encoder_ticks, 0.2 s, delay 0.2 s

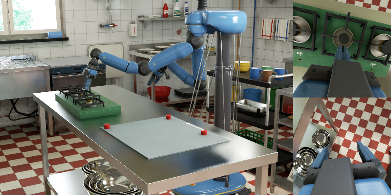R joints 26 -14 140 0 -91 0, 397 -368 35, 51 -25 -83, -43 -90 0, 94. L joints 2 55 58 -10 -96 28, 769 279 128, 28 18 -94, 54 -84 0, 6. Torso joints 610. Base. Camera 137 2776 650, 9 -97 -23, -100 -9 -1
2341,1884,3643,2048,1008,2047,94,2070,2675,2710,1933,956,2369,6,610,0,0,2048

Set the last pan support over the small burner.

2342,1883,3644,2049,1009,2047,94,2070,2659,2718,1933,972,2372,0,610,0,0,2048
